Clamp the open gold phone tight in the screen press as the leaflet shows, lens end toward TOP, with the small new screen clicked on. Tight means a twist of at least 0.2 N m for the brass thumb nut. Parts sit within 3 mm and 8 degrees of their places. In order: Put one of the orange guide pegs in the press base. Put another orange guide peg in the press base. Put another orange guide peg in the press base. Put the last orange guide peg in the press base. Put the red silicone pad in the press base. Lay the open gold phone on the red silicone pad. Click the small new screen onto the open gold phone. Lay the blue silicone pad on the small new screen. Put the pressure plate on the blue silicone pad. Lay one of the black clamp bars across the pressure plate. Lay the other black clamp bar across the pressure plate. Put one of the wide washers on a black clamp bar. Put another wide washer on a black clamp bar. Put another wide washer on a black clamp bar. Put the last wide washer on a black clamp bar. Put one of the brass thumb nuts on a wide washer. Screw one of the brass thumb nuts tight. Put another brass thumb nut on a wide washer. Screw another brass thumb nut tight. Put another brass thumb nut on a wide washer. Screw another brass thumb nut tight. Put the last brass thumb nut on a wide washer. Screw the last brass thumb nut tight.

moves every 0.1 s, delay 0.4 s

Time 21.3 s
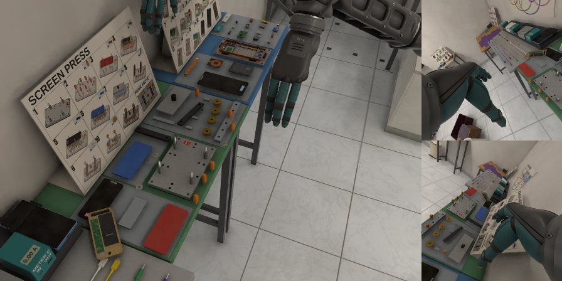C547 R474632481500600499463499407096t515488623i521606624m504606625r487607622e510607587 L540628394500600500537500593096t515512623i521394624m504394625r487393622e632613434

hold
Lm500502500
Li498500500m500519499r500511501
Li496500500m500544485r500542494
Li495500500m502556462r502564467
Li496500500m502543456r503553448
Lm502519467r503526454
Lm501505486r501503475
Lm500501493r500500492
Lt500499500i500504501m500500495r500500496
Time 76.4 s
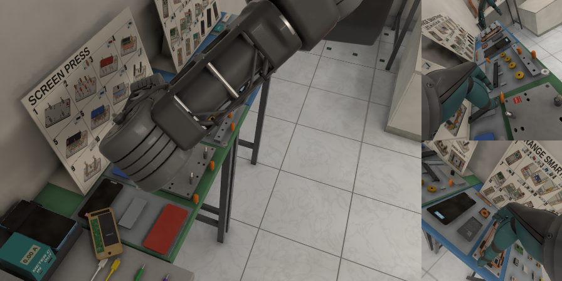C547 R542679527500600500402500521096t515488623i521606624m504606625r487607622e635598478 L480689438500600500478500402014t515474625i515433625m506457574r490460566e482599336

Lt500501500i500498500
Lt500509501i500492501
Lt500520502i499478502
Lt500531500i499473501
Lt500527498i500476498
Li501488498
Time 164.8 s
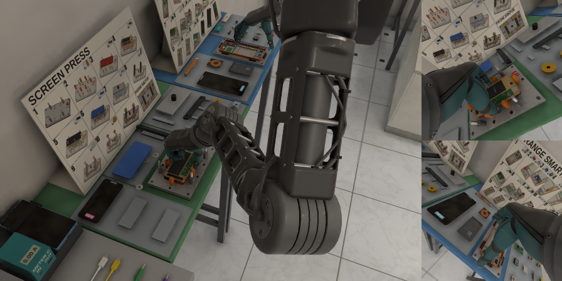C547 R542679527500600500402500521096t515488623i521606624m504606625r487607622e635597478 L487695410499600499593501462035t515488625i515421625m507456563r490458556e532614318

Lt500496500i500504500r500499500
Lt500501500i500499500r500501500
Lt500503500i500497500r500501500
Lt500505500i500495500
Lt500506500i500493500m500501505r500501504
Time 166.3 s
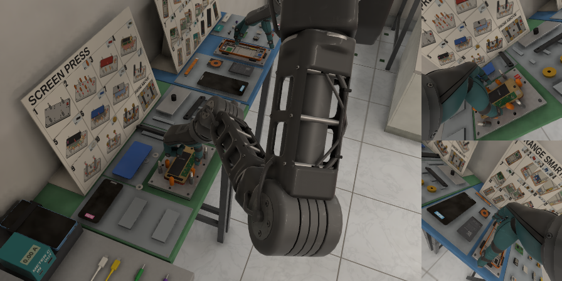C547 R542679527500600500402500521096t515488623i521606624m504606625r487607622e635597478 L487689409499600499593501462044t515494625i515412625m507457573r490460565e531612316

L452509474
L452509473501501500500
L452509473
L452508473
L455508475
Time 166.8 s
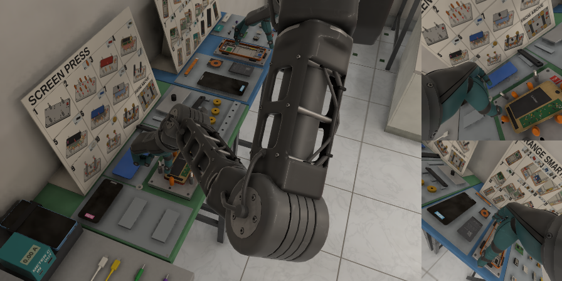C547 R542679527500600500402500521096t515488623i521606624m504606625r487607622e635597478 L467688398499600499593501462040t515492625i515416625m507457574r490460566e523604312

L468506482
L482503491
L494501497
hold
hold
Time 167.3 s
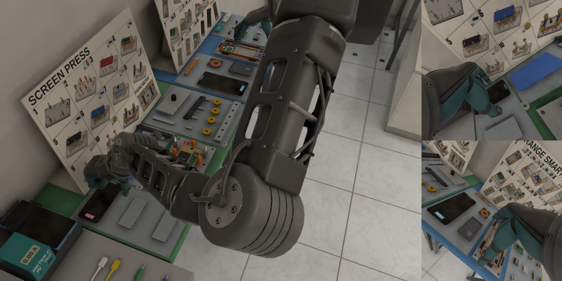C547 R542679527500600500402500521096t515488623i521606624m504606625r487607622e635597478 L442692384499600500592501461041t515492625i515415625m507457574r490460566e515601312

L500500500
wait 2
L500508500500500499500
L500516499499500498500e496506506
L500518499e496507506
L500514500
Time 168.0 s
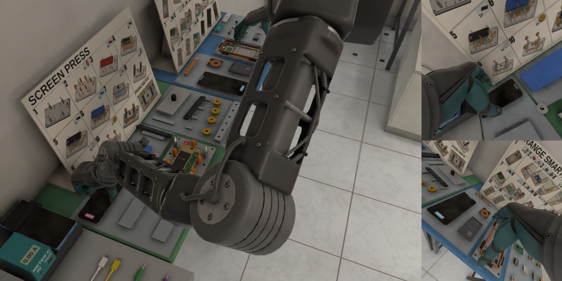C547 R542679527500600500402500521096t515488623i521606624m504606625r487607622e635597478 L438693381499600500592501461041t515492625i515415625m507457574r490460566e514601313

L500508500
L501504500i500499500
Li500498500
Lt500496500i500505500
hold
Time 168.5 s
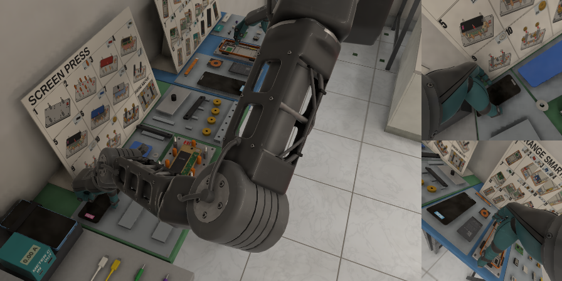C547 R542679527500600500402500521096t515488623i521606624m504606625r487607622e635598478 L437699381500600499592499461041t515492625i515415625m507457574r490460566e512604315

hold
Lt500496500
Lt500496500
hold
Lt500496500i500501500
Lt500496500
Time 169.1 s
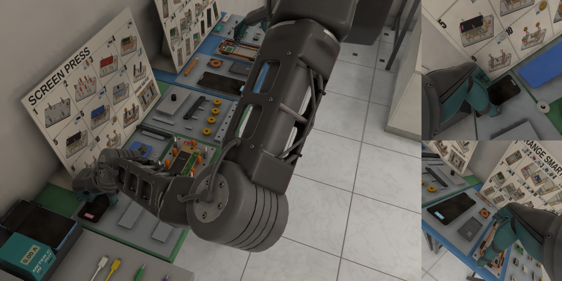C547 R542679527500600500402500521096t515488623i521606624m504606625r487607622e635597478 L437699381500600499592500461039t515491625i515417625m507457574r490460566e512604315

Lt500496500
Lt500498500i500504500
L502504499t501490499i501512499m500500498r500500498
Lt501482498i502520498m500500497r500500497
Lt501479497i502521497m500500497
Lt501479497i502522497m500500497r500500497
Lm500500497r500500497
Lm500500497
Lt502479497m500500497r500499497
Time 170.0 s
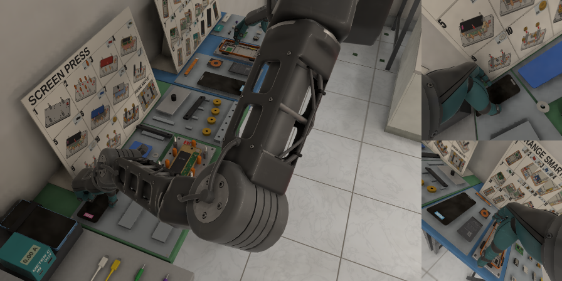C547 R542679527500600500402500521096t515488623i521606624m504606625r487607622e635597478 L437699381500600499592500461034t515487624i515420625m507457572r490460564e512604315

L503501498
L503485499m500500497r500499497
L505467501
L512462507t501480497i502520497m500500497r500499498
L524472513t501481497i502518497m500499498
L536485520t501482498r500499499
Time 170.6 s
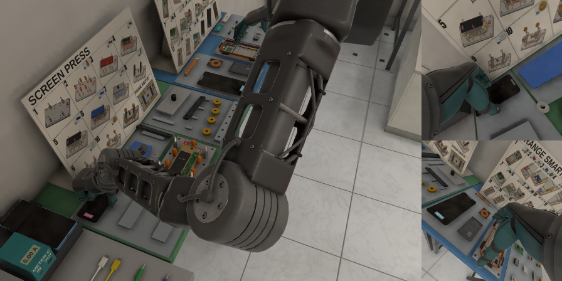C547 R542679527500600500402500521096t515488623i521606624m504606625r487607622e635597478 L437699381500600499592500461033t515487624i514420625m507457567r490459559e513604315

L542492524t501483498i502517498m500499499r500499499
L545495525m500499499
L546496525
L545496525501500500500i502516498
L545495525t501484498e512511504
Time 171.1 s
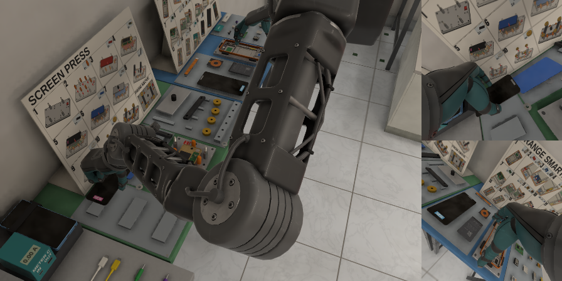C547 R542679527500600500402500521096t515488623i521606624m504606625r487607622e635597478 L447685386500600499592499462034t515487624i514420625m507456563r490458556e515597310

L545495525500500500500e512513505
L544496525e513516508
L538500522t500482498i501517498
L531506517
L518516509
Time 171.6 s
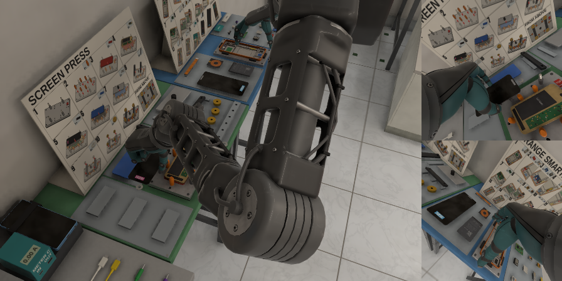C547 R542679527500600500402500521096t515488623i521606624m504606625r487607622e635597478 L470683399500600500592500462035t515487624i515420625m507455563r490457556e522601310

L507522504
L501519501t502484498
L500511500
hold
hold
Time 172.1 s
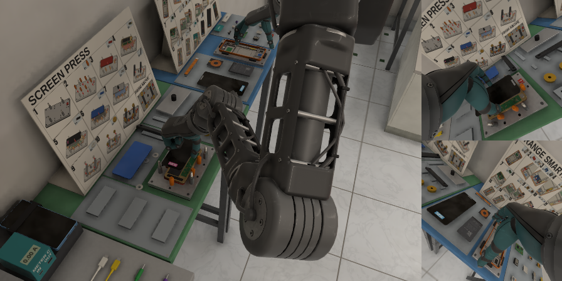C547 R542679527500600500402500521096t515488623i521606624m504606625r487607622e635597478 L487685409500600499592500462034t514487624i515420625m507455563r490457556e529609314

L500500500t501485498i502516498
hold
hold
L499501499501500500500t501484498
L499503499503500500500t501483497i501518497
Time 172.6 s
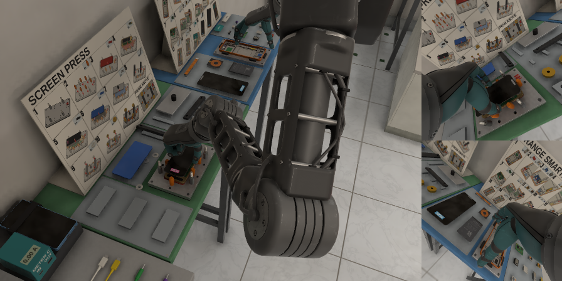C547 R542679527500600500402500521096t515488623i521606624m504606625r487607622e635597478 L487690409500600499592500461034t515487624i515420626m507455563r490457556e530611316

L499508499t501482497
L500511499
L500511500
L500509501t501483498i501517497
hold
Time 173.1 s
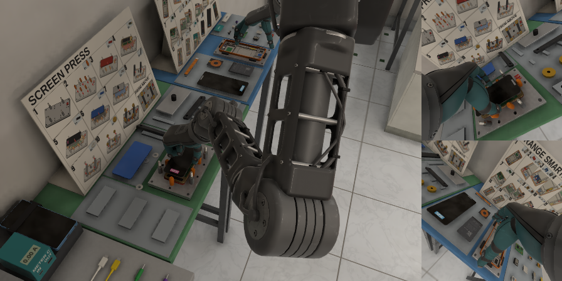C547 R542679527500600500402500521096t515488623i521606624m504606625r487607622e635597478 L487691409500600501592500462034t515487624i515420626m507455563r490457556e530611315

L500502500t501485498i502515498
Li502514498
hold
Lt501488499i501511499
Lt500496500i500504500
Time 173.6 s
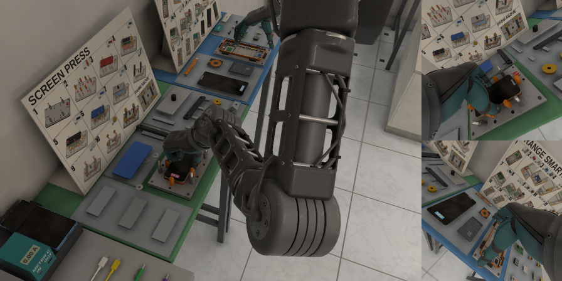C547 R542679527500600500402500521096t515488623i521606624m504606625r487607622e635597478 L487695409500600502592501461035t515487624i514421625m507455563r490457556e531612317

Lt500501500i500499500
Lt500503500i500497500
Lt500505500i500495500
Lt500506500i500493500m500501505r500502504
Lt500504500i500495500m500501506r500501505
Lt500501500m500500507r500500506
L500498500m500500506r500501506
L499491500m500500505
